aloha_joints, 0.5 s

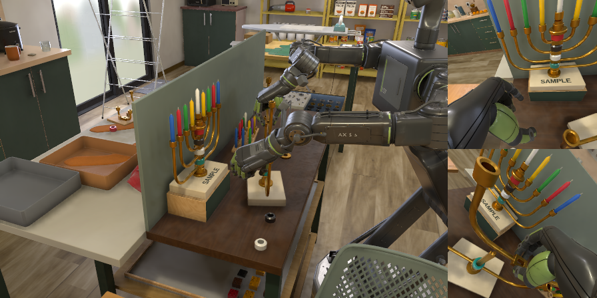R joints 91 5 -83 89 -127 96 -97, 519 62 1060, 0 -3 -100, 100 -8 1, 15, tips 15 31 124, 24 60 125, 5 60 125, -10 43 56, -22 42 51. L joints 97 61 -104 80 105 -40 22, 602 318 1017, 0 -42 -91, -100 0 0, 37, tips 15 -11 124, 15 -82 126, 6 -43 74, -10 -41 66, -22 -40 59. Torso joints 450. Base. Camera 693 1225 1542, -2 -89 -45, -100 2 0
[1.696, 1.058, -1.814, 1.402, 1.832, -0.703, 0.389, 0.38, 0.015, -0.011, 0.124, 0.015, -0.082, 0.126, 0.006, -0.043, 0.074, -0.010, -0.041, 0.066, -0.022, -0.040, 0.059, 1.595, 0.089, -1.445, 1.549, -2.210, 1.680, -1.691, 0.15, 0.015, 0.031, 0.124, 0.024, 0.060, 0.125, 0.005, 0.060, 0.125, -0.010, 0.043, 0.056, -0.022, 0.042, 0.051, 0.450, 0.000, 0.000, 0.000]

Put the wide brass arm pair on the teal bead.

[1.503, 1.177, -1.746, 1.328, 1.947, -0.646, 0.083, 0.39, 0.015, -0.010, 0.124, 0.015, -0.082, 0.126, 0.006, -0.043, 0.074, -0.010, -0.041, 0.066, -0.021, -0.040, 0.059, 1.590, 0.039, -1.457, 1.487, -2.223, 1.657, -1.690, 0.00, 0.019, 0.064, 0.110, 0.021, 0.043, 0.118, 0.005, 0.046, 0.118, -0.010, 0.043, 0.056, -0.022, 0.042, 0.051, 0.450, 0.000, 0.000, 0.000]
